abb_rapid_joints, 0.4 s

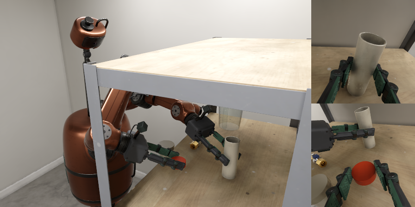R joints 158 32 80 136 75 98 -136, 276 -566 71, 88 -1 -47, -1 -100 0, 52. L joints 137 -12 -105 32 -15 19 -16, 458 -598 74, 33 -89 -32, -94 -35 -1, 46. Torso joints 488. Camera 68 -1198 512, 21 92 -34, 97 -23 -2
T_ROB_R: MoveAbsJ [157.6,31.8,79.8,135.9,75.0,97.6,-135.7], vmax, fine, tool0;
T_ROB_R: g_MoveTo 52.0;
T_ROB_L: MoveAbsJ [137.2,-12.3,-104.6,31.9,-15.0,19.0,-16.0], vmax, fine, tool0;
T_ROB_L: g_MoveTo 46.1;
Set_torso [487.6];

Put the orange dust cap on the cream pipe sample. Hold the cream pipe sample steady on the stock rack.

T_ROB_R: MoveAbsJ [154.8,26.8,83.7,125.1,82.0,99.1,-118.9], vmax, fine, tool0;
T_ROB_R: g_MoveTo 43.2;
T_ROB_L: g_MoveTo 37.1;
